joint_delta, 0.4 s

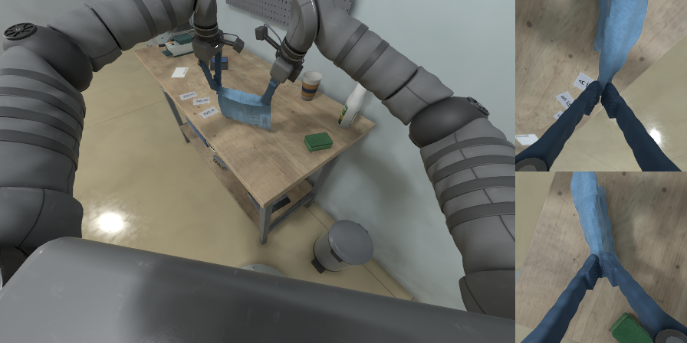R joints 86 12 -68 79 -132 102 -44, 623 70 1082, 22 36 -91, 96 -27 12, 1. L joints 102 33 -92 70 -130 114 -106, 679 262 1080, 16 10 -98, -95 27 -13, 1. Camera 91 12 1416, 57 9 -82, 16 -99 0

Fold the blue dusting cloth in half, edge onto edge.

R494503482488457450488499 L459492543484479415544499
